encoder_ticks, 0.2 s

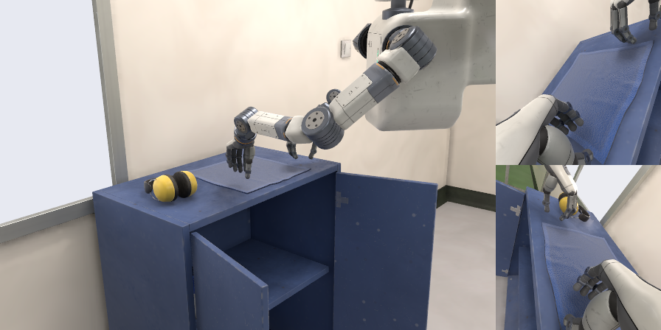R joints -48 18 38 125 64 -54 -31, 243 -319 961, 8 12 -99, 99 11 9, 38, tips 15 21 124, 21 74 125, 4 74 125, -12 74 122, -28 76 109. L joints 47 2 -61 65 63 -54 -36, 446 -141 966, 2 -9 -100, -18 98 -9, 37, tips 15 -21 124, 21 -74 125, 4 -73 125, -12 -74 122, -28 -76 109. Torso joints 742. Camera 473 1379 1435, -2 -96 -28, -100 3 -3
1502,2248,2478,3471,2777,1435,1698,38,15,21,124,21,74,125,4,74,125,-12,74,122,-28,76,109,2578,2066,1355,2783,2767,1433,1635,37,15,-21,124,21,-74,125,4,-73,125,-12,-74,122,-28,-76,109,742

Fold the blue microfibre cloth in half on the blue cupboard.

1513,2238,2458,3438,2760,1458,1682,38,15,20,124,21,74,125,4,74,125,-12,74,122,-27,76,109,2565,2057,1352,2752,2774,1452,1602,37,15,-21,124,21,-73,125,4,-73,125,-12,-74,122,-27,-76,109,742
